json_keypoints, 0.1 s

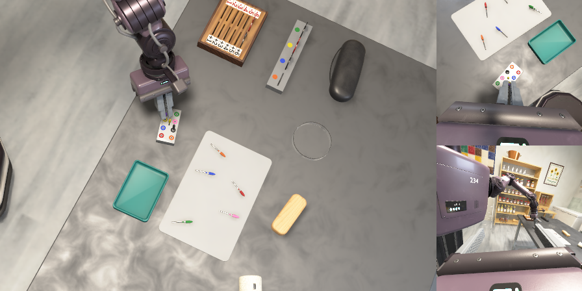R 364 -50 279, -49 87 -7, 83 49 27, 110. L 359 596 53, 38 0 -92, -1 -100 0, 5. Camera 838 281 1388, -25 27 -93, 45 89 13
{"right": {"points": [423.3, -153.6, 287.5, 310.2, -81.7, 261.9, 417.9, -17.5, 296.4]}, "left": {"points": [313.5, 596.3, 163.4, 359.2, 583.5, 52.5, 359.5, 608.2, 52.5]}}

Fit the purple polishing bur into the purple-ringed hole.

{"right": {"points": [423.0, -153.8, 287.6, 309.9, -81.9, 261.9, 417.5, -17.7, 296.5]}, "left": {"points": [313.1, 595.4, 165.1, 358.9, 584.9, 54.2, 359.1, 604.9, 54.3]}}
